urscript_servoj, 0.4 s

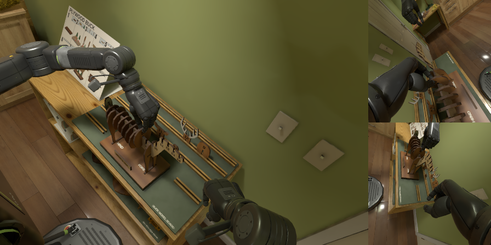R joints 83 85 -65 110 113 -74 -30, 376 -351 1155, 0 0 -100, 57 82 0, 6, tips 15 32 124, 15 62 126, 7 44 74, -10 40 66, -22 39 59. L joints 80 24 -68 94 97 -71 -21, 436 -31 1115, -1 -5 -100, -4 100 -5, 0, tips 15 -39 125, 16 -55 126, 6 -45 64, -10 -42 58, -22 -41 52. Torso joints 378. Base. Camera 145 -382 1703, 54 36 -76, 68 -72 14
servoj([1.4522, 1.4843, -1.1419, 1.9132, 1.9807, -1.2989, -0.5174]) # right
rq_move(240) # right
set_thumb([0.015, 0.032, 0.124]) # right
set_index([0.015, 0.062, 0.126]) # right
set_middle([0.007, 0.044, 0.074]) # right
set_ring([-0.010, 0.040, 0.066]) # right
set_little([-0.022, 0.039, 0.059]) # right
servoj([1.3991, 0.4272, -1.1898, 1.6358, 1.6867, -1.2360, -0.3742]) # left
rq_move(255) # left
set_thumb([0.015, -0.039, 0.125]) # left
set_index([0.016, -0.055, 0.126]) # left
set_middle([0.006, -0.045, 0.064]) # left
set_ring([-0.010, -0.042, 0.058]) # left
set_little([-0.022, -0.041, 0.052]) # left
set_torso([0.378])
set_base([0.000, 0.000, 0.0000])

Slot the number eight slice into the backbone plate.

rq_move(239) # right
set_thumb([0.015, 0.033, 0.124]) # right
set_middle([0.007, 0.044, 0.073]) # right
servoj([1.3562, 0.4338, -1.2064, 1.6447, 1.6542, -1.2048, -0.3890]) # left
set_thumb([0.017, -0.047, 0.122]) # left
set_index([0.017, -0.046, 0.123]) # left
set_middle([0.006, -0.044, 0.064]) # left
set_ring([-0.010, -0.043, 0.057]) # left
set_little([-0.021, -0.041, 0.052]) # left
